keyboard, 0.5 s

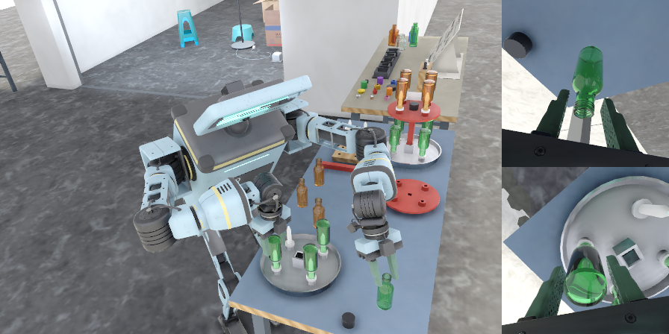R -26 873 914, 0 100 -1, 75 1 66, 52. L 265 889 777, 16 91 -39, 92 1 38, 41. Base. Camera 995, -6 54 84, 99 11 0

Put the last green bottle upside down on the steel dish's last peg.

R> d1 r1 s1 z8 L> r2 x41
